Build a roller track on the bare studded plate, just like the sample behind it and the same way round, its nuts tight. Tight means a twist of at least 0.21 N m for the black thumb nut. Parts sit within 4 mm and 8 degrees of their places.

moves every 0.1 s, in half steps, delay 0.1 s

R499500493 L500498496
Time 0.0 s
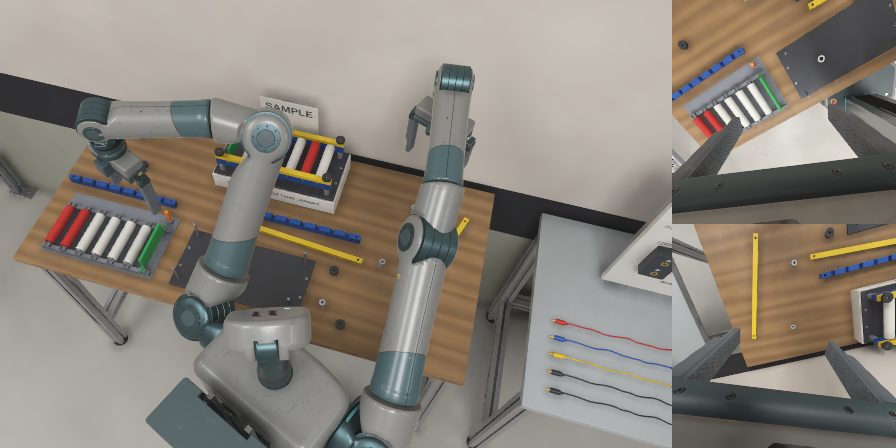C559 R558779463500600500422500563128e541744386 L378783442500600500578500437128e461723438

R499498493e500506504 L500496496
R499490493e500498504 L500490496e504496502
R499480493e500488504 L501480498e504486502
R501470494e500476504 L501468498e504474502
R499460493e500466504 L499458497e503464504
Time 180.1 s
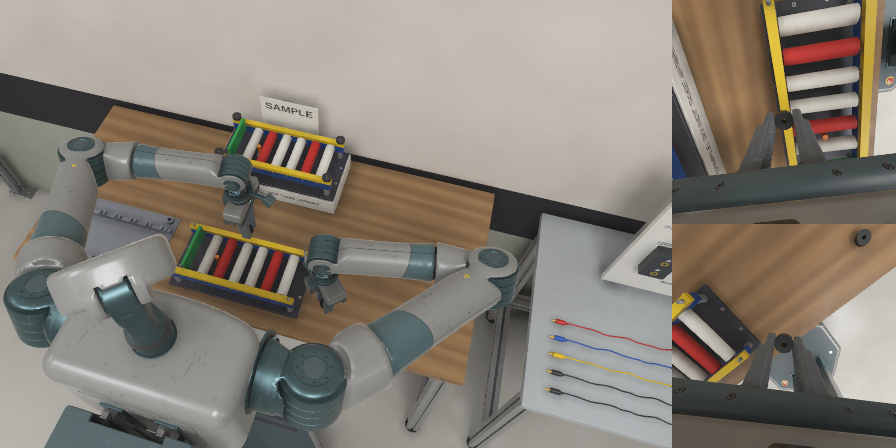C559 R488830392500600500546500411026e572751370 L436833447500600500472501404027e354759448

R379500530502466501500 L373486533
R391508527502468501500 L375486532e389470467
R421524518501478503500 L378492532e395470464
R454534510 L389500528
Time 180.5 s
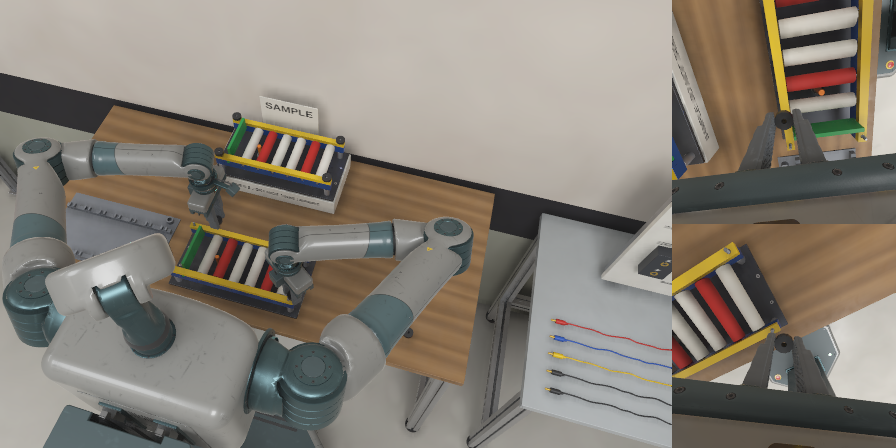C559 R468831397500600500563500422026e554755389 L414831454500600500472500404027e333755443

R483530502 L420518520
L454530510
L483528502
R503500499500500500500
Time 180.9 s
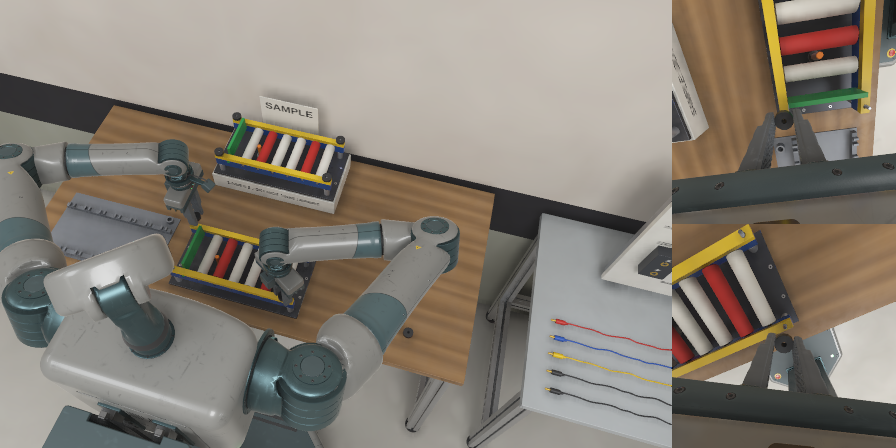C559 R464835398499600500565501424026e548758392 L401834458500600500472500404027e320752438

R501498498
hold
hold
hold
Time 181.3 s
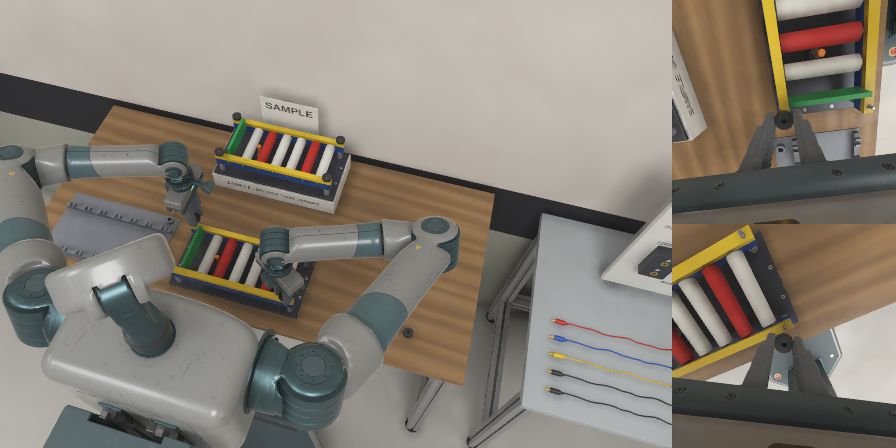C559 R464835398499600500565501424026e548758392 L401836458500600500472500404027e319753437

L501498498
L504498497
R504498497
L504498497
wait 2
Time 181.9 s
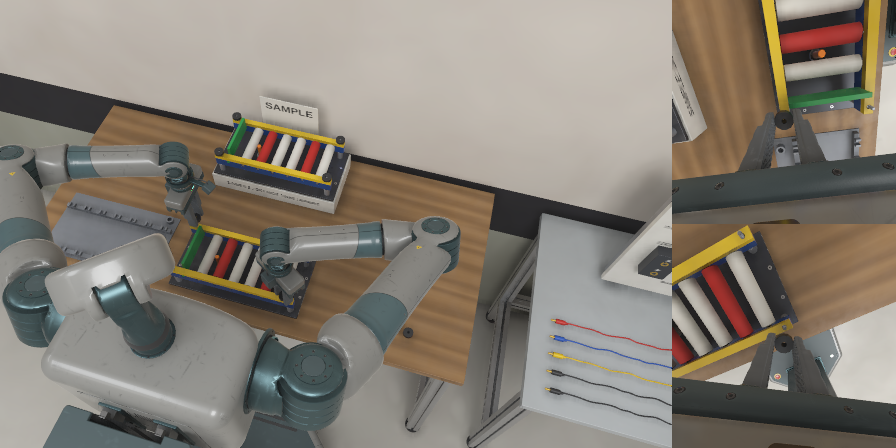C559 R464835398499600500565501424026e548758392 L401836458500600500472500404027e320753437

R502500496501500498500
hold
R505502503 L496500500
R512506511 L483504502
R517514515 L478510504
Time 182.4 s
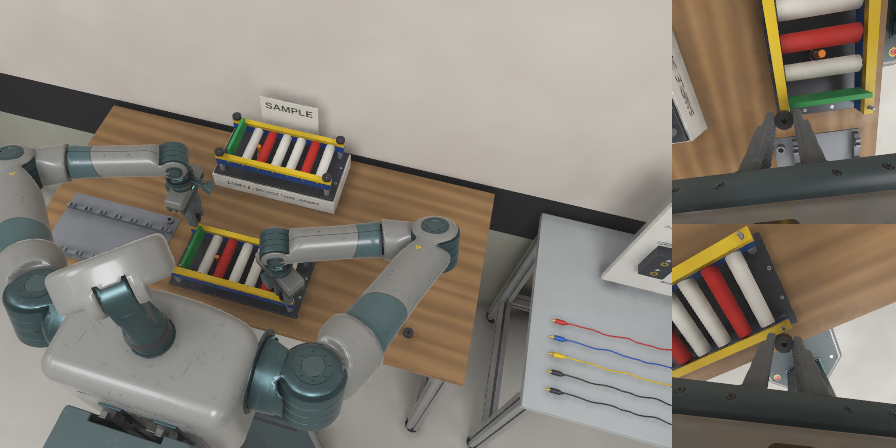C559 R464835398500600500565500424026e548758392 L401836458500600500472500404027e320753437

R512518511 L483516502
R505520503 L492518498
R500520500 L499518497
R501520498 L501518498
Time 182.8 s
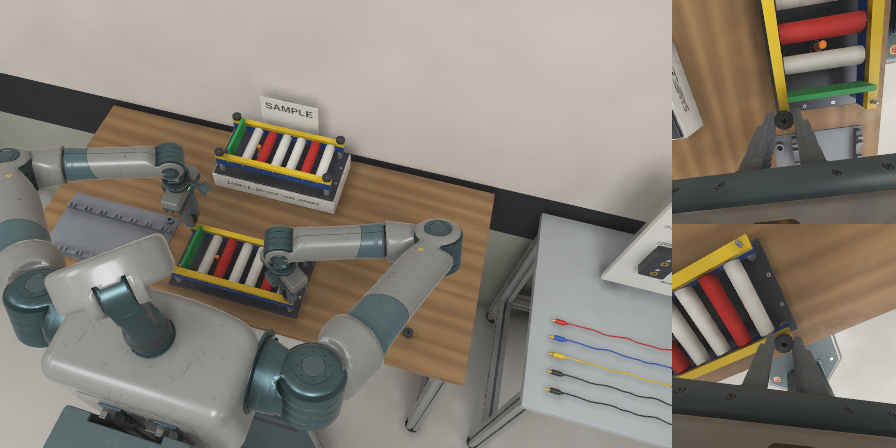C559 R466838401500600500565500424026e550759391 L398839459500600500472500404027e318754436

R499520497 L501520498
R500516496 L501518498
hold
hold
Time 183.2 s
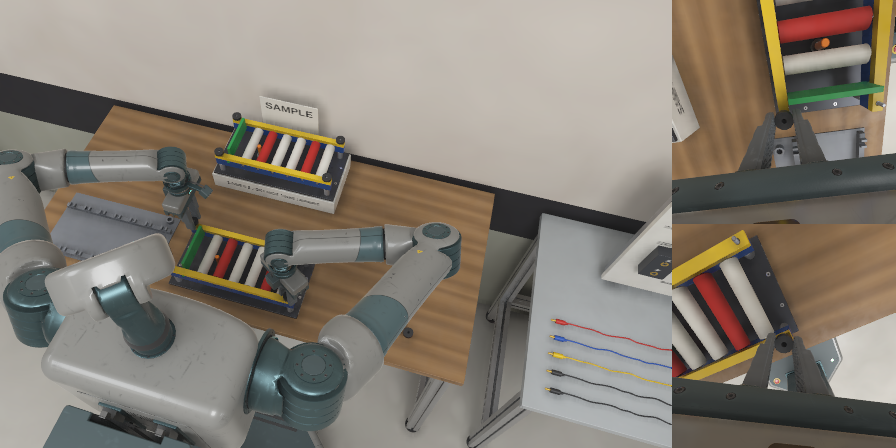C559 R466842401500600500565500424026e549761390 L398842459500600500472500404027e318756436

R501500498
hold
hold
R501498498499544502500 L501500498500538500500
R501498498499590502500 L501500498500576500500
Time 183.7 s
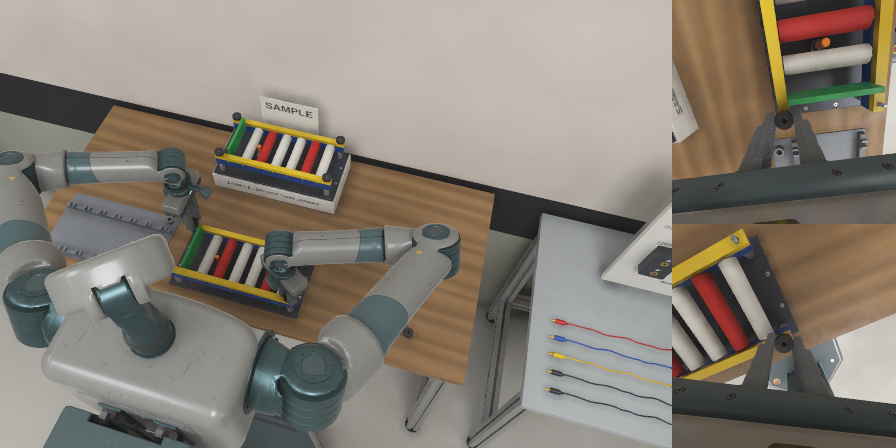C559 R466842401500600500565500424026e549762390 L398842459500600500471500404027e318756436

R501498498500628500500 L501500498500606500500
R501498498500636500500 L501500498500614500500e504480509
R501498498500638500500 L501500498500616500500
R501498498500638500500 L501500498500618500500
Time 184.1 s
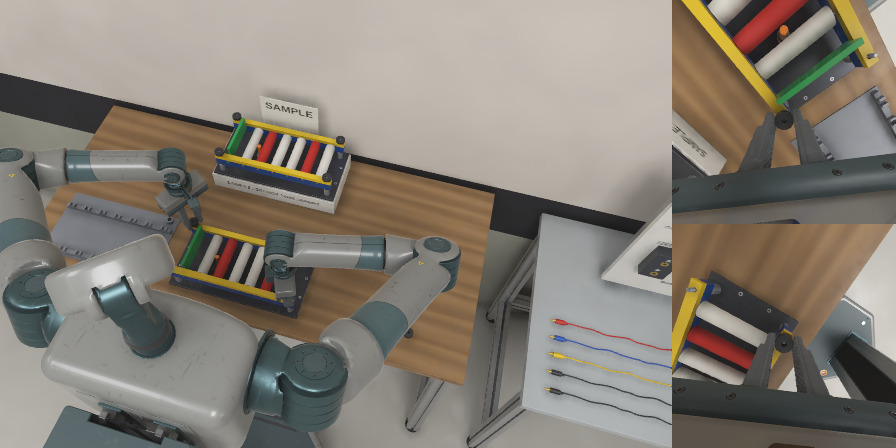C559 R466842401500600500499500400026e549769386 L398843459500600500423500436027e318754436

R502498496500638500500e497550471 L501498498500618500500
R502498496500632500500 L503498499500612500500
R502498496500600500500 L503498499500580500500
R502498496500554500510 L503498499500538500510
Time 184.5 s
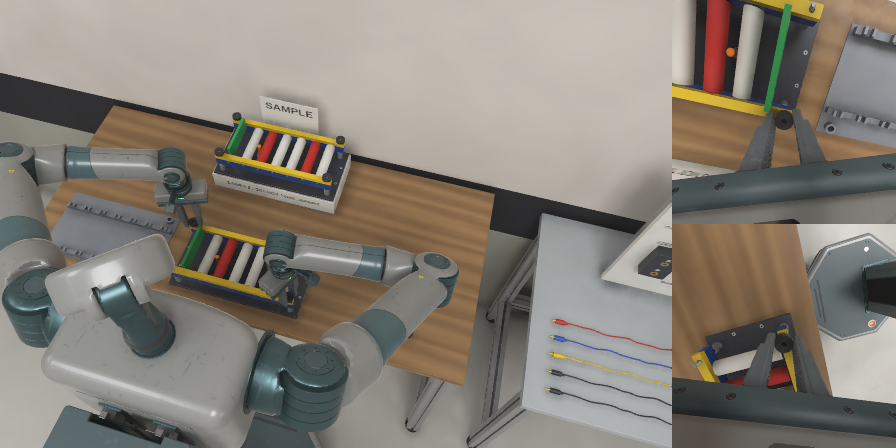C559 R466842401500600500428500431026e549778381 L398843458500600500400500498027e319751438

R500498496500482500508 L503498499501472498507
R499498497500420500500 L501498498500416500500
R499498497500380500500 L499498497500378500500e500514496
R501498498500366500500 L499498497500364500500
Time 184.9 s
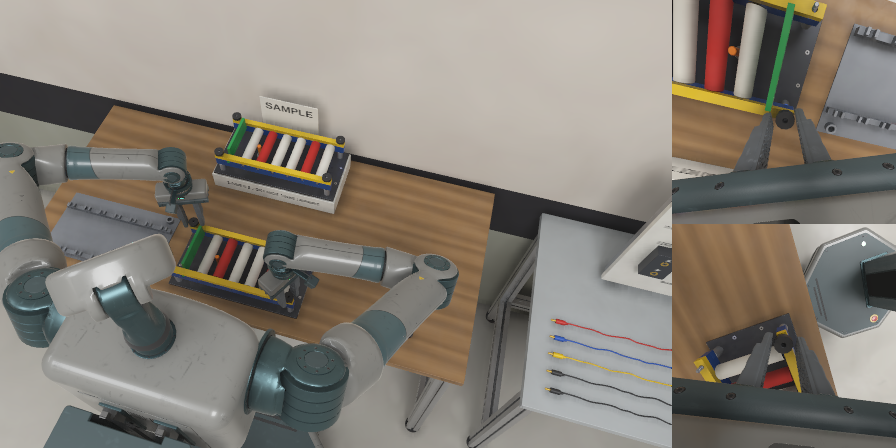C559 R466842401500600500437500423034e549779381 L398843459500600500402500480034e319751437

R501498498500362500500 L501498498500362500500
R501500498500362500500 L501498498500362500500
R501498498500362500500 L501498498499362502500
R501498498499362502500 L501498498500366500500e503522495
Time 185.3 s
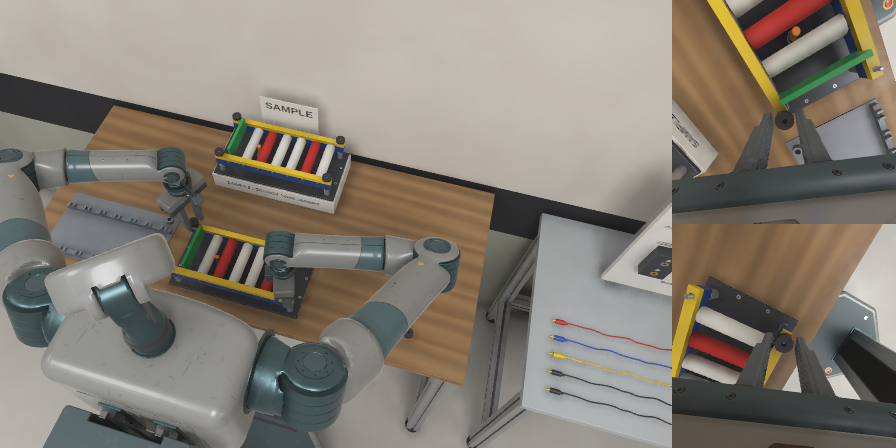C559 R466842401500600500513500401034e549769386 L398843459501600500447500415034e318754436

R501498498499362502500 L500498496499394502500
R501498498499362502500e497440528 L502498496500436500466
R502498496500362500500 L501498498500510500500
R501498498502362501500 L501500498500576500500
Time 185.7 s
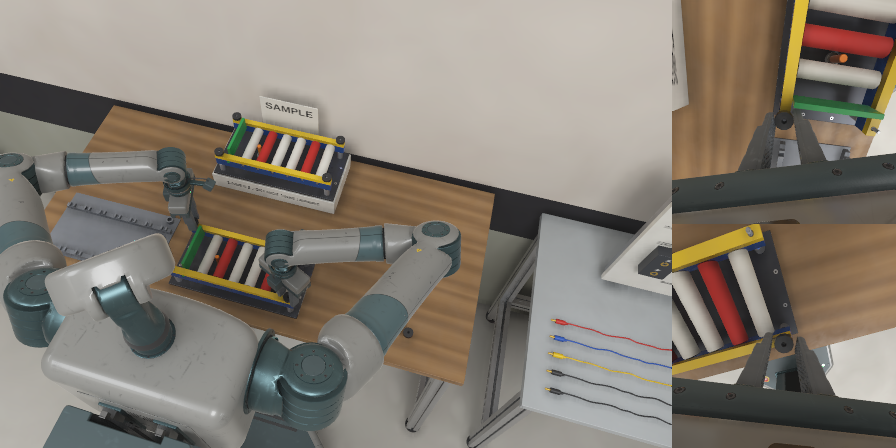C559 R466842401500600500581500442034e549760391 L398843459500600500501500400027e318757435

R501498498502362501500 L501500498500620500500e506480510
R501498498499368502500 L501498498502634501500
R501498498500396500500 L501498498501638498500
R501500498500436500466 L501498498501638498500
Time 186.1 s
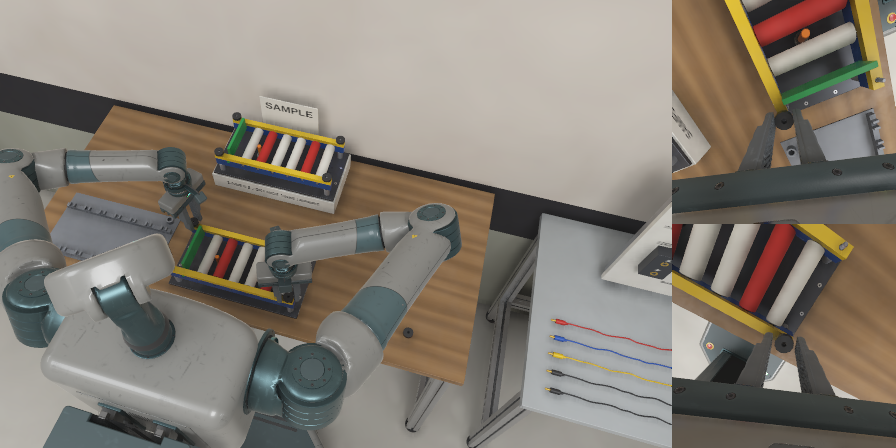C559 R466842401500600500598500518034e547750395 L398843459500600500440500420027e318755436

R502500496500510500500 L501498498501638498500
R501498498500574500500 L501498498503632499500e506478510
R499498497499620502500 L503498499502606501500
R499498497500634500500 L503498499502564501510
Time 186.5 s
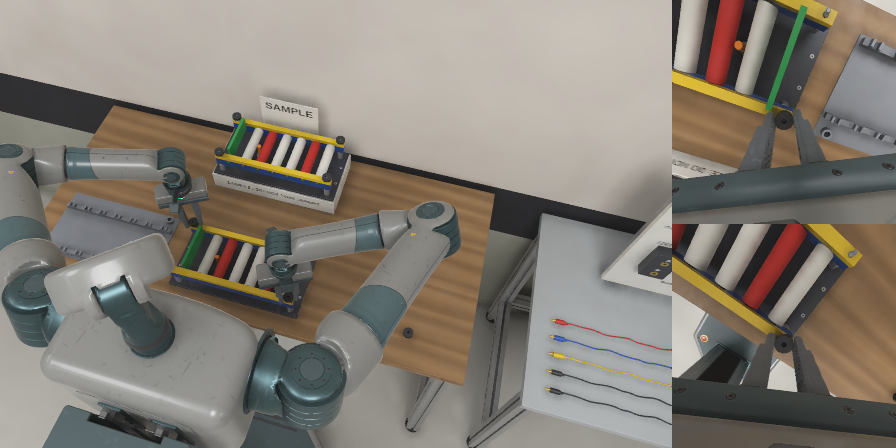C559 R466842401500600500599500510027e547749396 L398843458500600499401500487027e319752437

R499498497500638500500 L503498499500492500507
R499498497500638500500 L501498498500426500500
R499498497500638500500 L499498497500380500500
R501498498500638500500 L499498497500364500500
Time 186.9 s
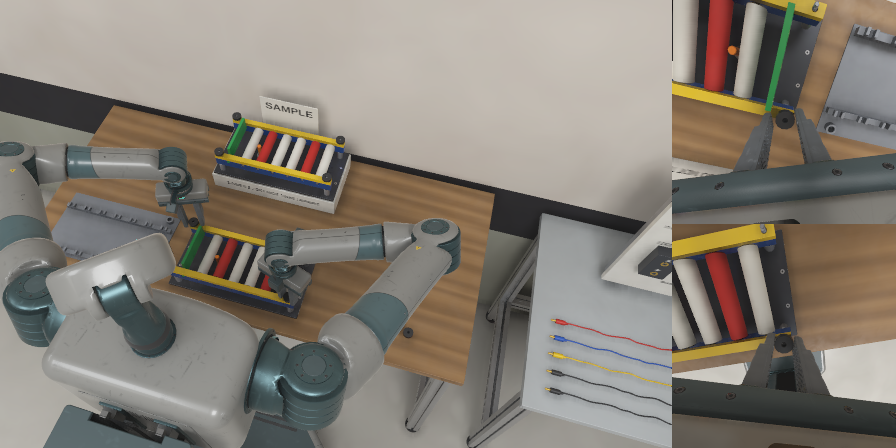C559 R466842401500600500576500435027e549759392 L398843459500600499402500480034e319751438

R501498498500638500500 L499498497500362500500e501522494
R501498498500638500500 L499498497502362501500
R501498498500640500500 L501498498502362501500
R501498498500640500500e499550472 L502498496500368500500
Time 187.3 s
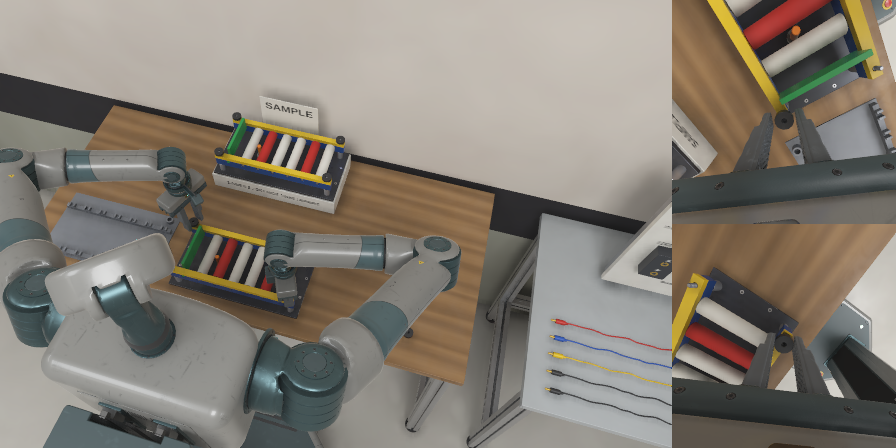C559 R466843401500600500504500400027e550768387 L398843459500600500447500415034e318754436

R501498498500638500500 L502500496500396500500
R499498497500632500500 L501500498500436500466
R499498497500604500500 L501498498500508500500e506494505
R499498497500564500510 L501498498500574500500e506482510
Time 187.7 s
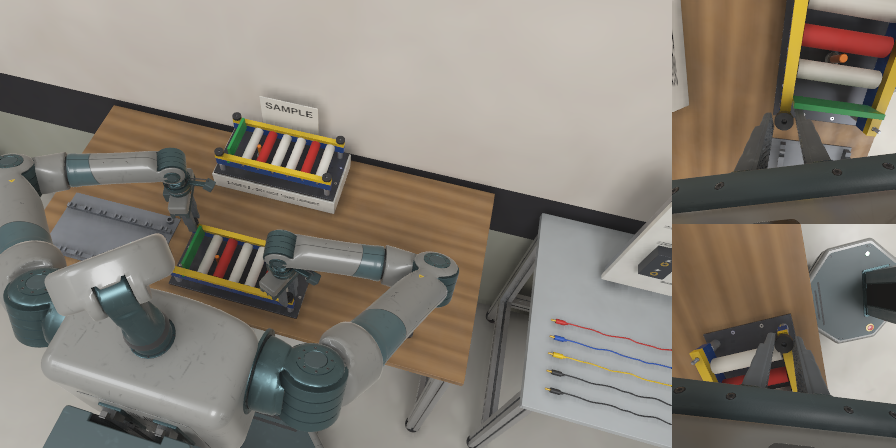C559 R466843401500600500431500428027e549778382 L398843459501600500501500400027e318758435

R499498497500490500507 L501498498500620500500
R502498496500426500500 L501498498500636500500
R502498496500382500500 L501498498500638500500
R501498498500366500500 L500498500500638500500
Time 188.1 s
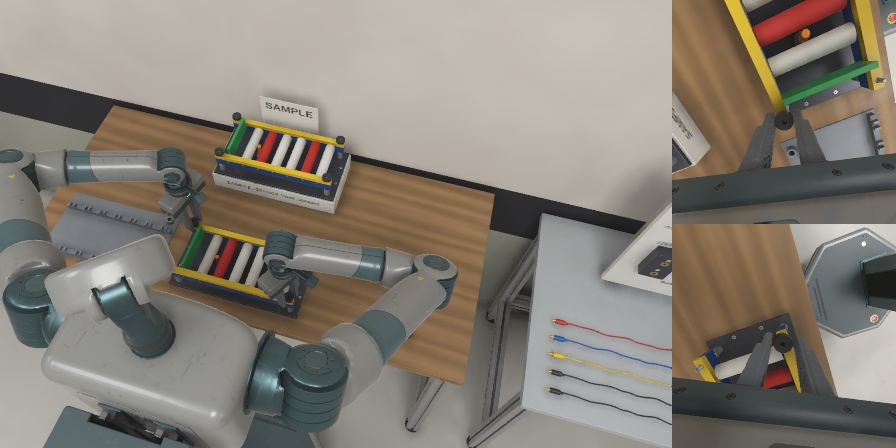C559 R466842401500600500437500423034e548779381 L398843458500600499440500420027e318755436

R501498498500362500500e507438530 L500496500500638500500e505480512
R501498498499362502500 L500496500503634499500
R501498498499362502500 L500496500503606499500
R501500498500362500500 L502496501503564499510
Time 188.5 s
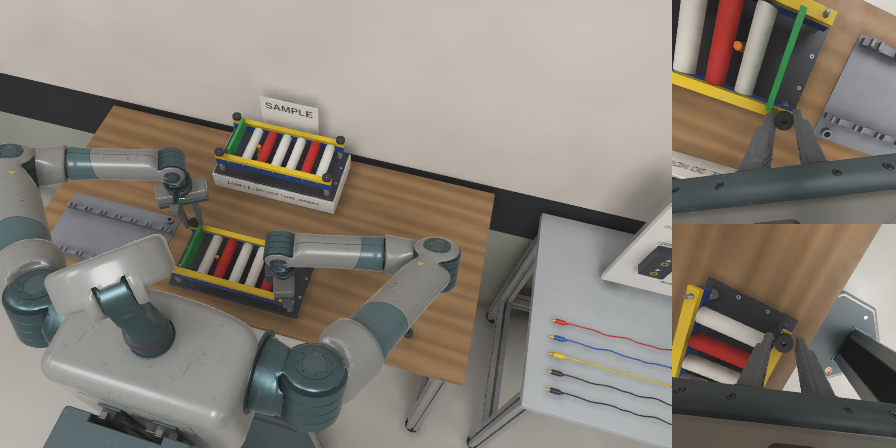C559 R466842401500600500513500401034e549769386 L398843458500600499401500488027e319752437

R501498498502362501500 L502496501500490500507
R502498496500362500500 L503496499500426500500e504508500
R502498496500362500500 L500498496500380500500
R500498496500362500500 L502498496500364500500
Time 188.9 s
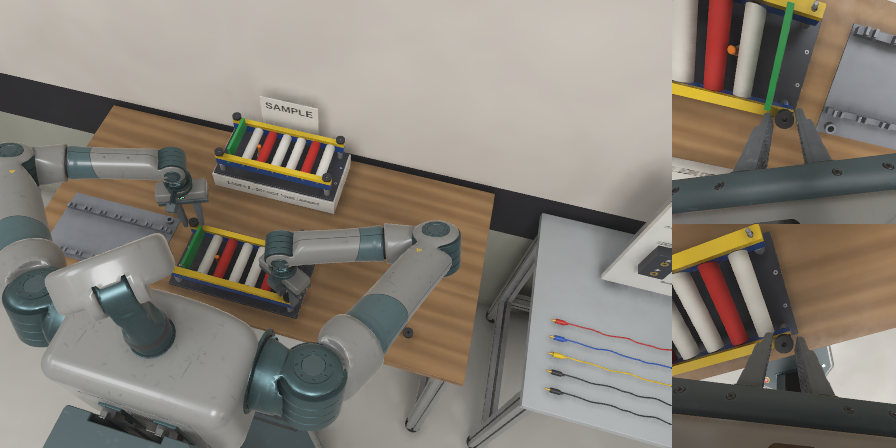C559 R466842401500600500581500441034e549760391 L398843459500600499402500480034e319751437

R501498498499362502500 L499498497500362500500
R501498498499366502500 L501498498500362500500e500518496
R501498498500394500500 L499500497500362500500
R501500498500436500466 L501498498500366500500
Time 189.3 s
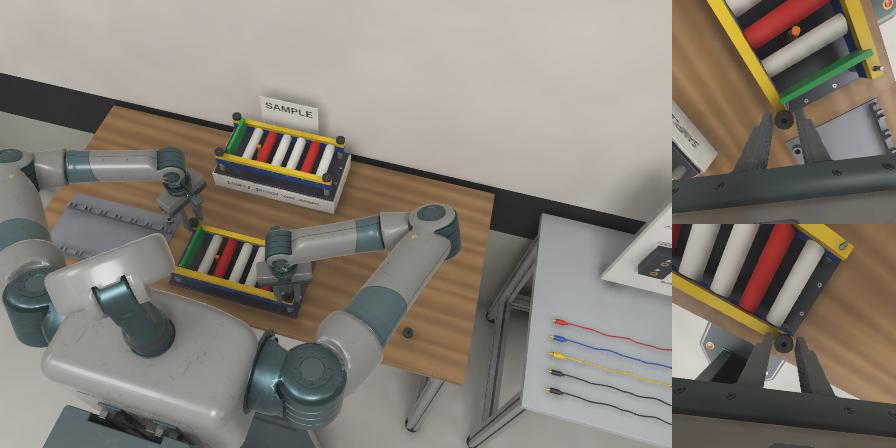C559 R466843401500600500598500518034e547751395 L398843459501600500447500415034e318755436

R502498496500510500500 L502498496499394502500
R499498497499568502500 L502498496499430502500
R501498498500574500500 L502498496500464500500
R501498498500546500500
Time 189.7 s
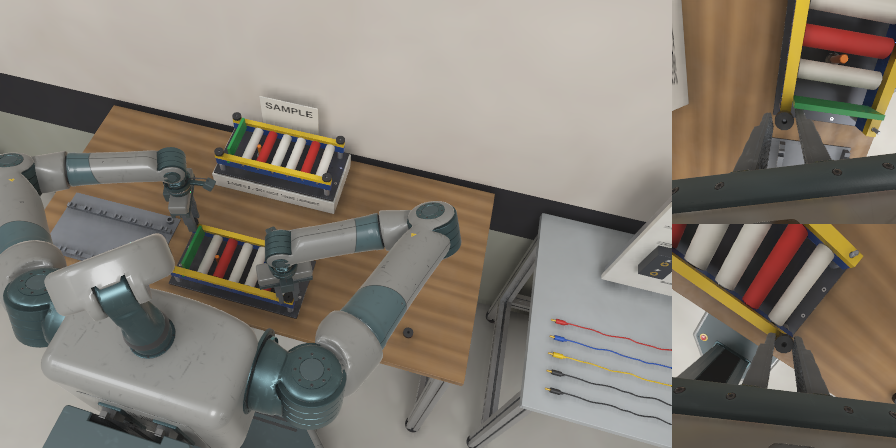C559 R466843401500600500599500513026e547750396 L398843459500600499503499400034e318757435

hold
hold
hold
R501498498500546500500 L503498499500546500466
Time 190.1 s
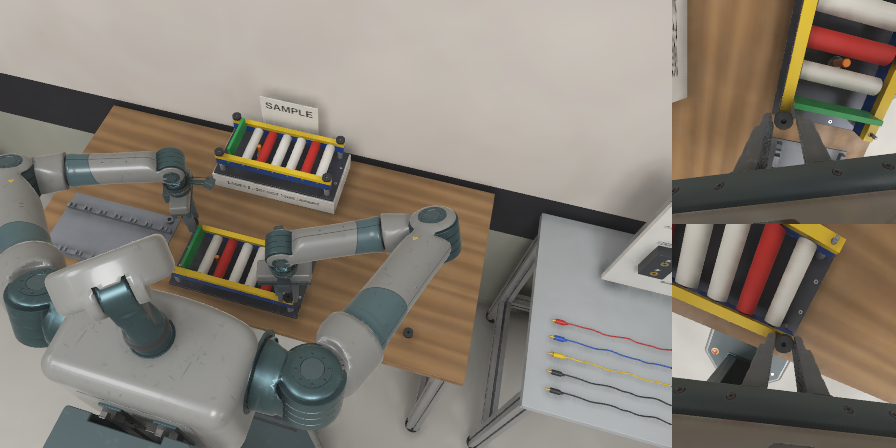C559 R466843401500600500600500500026e548752395 L398843459501600500507500400034e317758435

R501498498500592500500 L501498498502592501500
R501498498500628500500 L501498498502628501500e510478512
R501498498500636500500 L501498498502636501500
R501498498500636500500 L501498498500638500500
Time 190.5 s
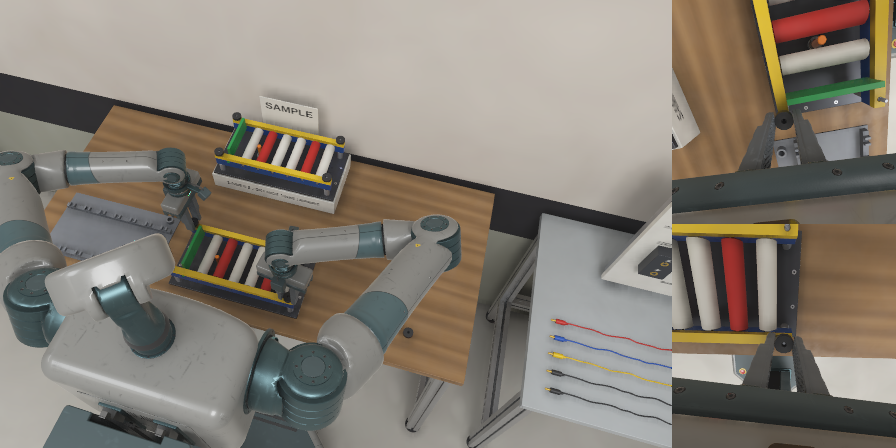C559 R466843401500600500587500451026e549757392 L398843459500600500457500410027e318756435

R501498498500638500500 L501498498500638500500
R501498498500638500500e504548475 L501498498501638498500
R501498498500638500500 L501498498501634498500e508478511
R501498498500638500500 L501498498501606498500
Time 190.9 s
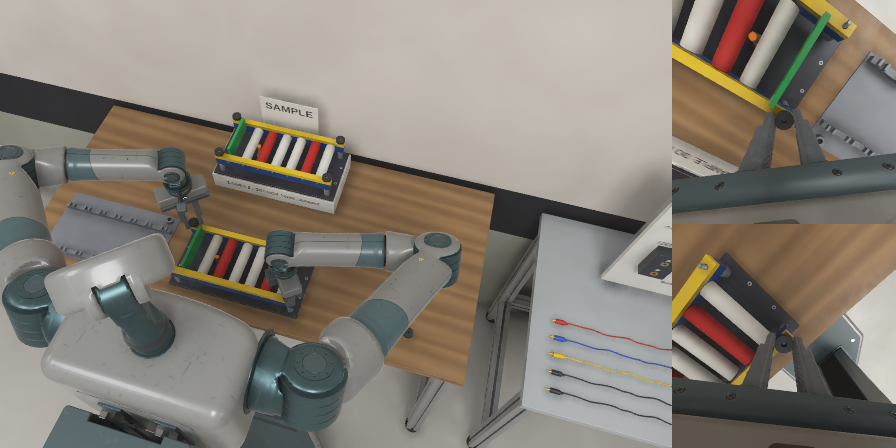C559 R466843401500600500524500403026e550766388 L398843459500600499405500469027e319753437

R501498498500638500500 L501498498502564501510
R501498498500638500500 L503498499502490501507
R501498498500634500500 L501498498500426500500
R502498496500606500500 L502498496500380500500
